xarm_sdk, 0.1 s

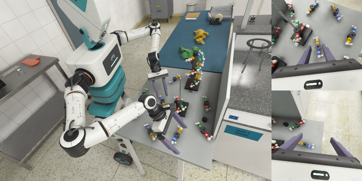R 552 -292 112, 52 -9 -85, -17 -99 0, 128. L 409 19 62, 23 -45 -86, -89 -45 -1, 49. Base. Camera 575 -639 780, -34 65 -68, 94 29 -20
right.set_servo_cartesian([551.8, -292.4, 111.9, -179.9, -32.1, -9.7])
right.set_gripper_position(847)
left.set_servo_cartesian([408.6, 18.8, 61.7, -179.7, -30.3, -63.3])
left.set_gripper_position(323)
base.move(0.0, 0.0, 0.0)

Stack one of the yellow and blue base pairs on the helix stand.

right.set_servo_cartesian([552.0, -292.4, 111.8, -179.9, -32.1, -9.7])
left.set_servo_cartesian([403.6, 18.6, 57.9, -180.1, -30.2, -62.5])
base.move(-0.2, 0.0, 0.0)
